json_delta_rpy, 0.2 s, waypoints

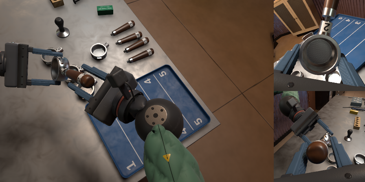R 751 96 313, -24 93 -29, 93 30 22, 42. L 732 211 223, 81 -50 -32, -58 -56 -59, 69. Camera 679 -119 708, 35 26 -90, 76 -65 11

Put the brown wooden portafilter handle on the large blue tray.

{"right": {"position": {"x": -0.5, "y": -2.0, "z": 1.3}, "rotation": {"roll": -12.1, "pitch": 31.1, "yaw": -31.1}}, "left": {"position": {"x": -0.2, "y": 0.7, "z": 0.6}, "rotation": {"roll": -0.2, "pitch": 0.1, "yaw": -0.1}, "grip": 0.54}}
